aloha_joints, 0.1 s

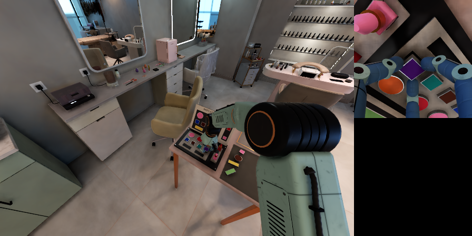R joints -20 38 94 -4 41 -66, 496 186 36, 1 0 -100, 1 100 0, 29, tips 0 -23 146, 18 10 146, -20 11 146. Torso joints 287. Base. Camera 50 235 689, 69 22 -69, 31 -95 0
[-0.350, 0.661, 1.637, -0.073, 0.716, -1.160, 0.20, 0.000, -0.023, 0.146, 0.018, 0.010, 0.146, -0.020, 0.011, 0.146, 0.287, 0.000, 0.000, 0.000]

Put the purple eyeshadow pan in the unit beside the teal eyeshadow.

[-0.350, 0.668, 1.638, -0.075, 0.708, -1.159, 0.09, 0.000, -0.017, 0.144, 0.010, 0.006, 0.143, -0.012, 0.005, 0.143, 0.287, 0.000, 0.000, 0.000]
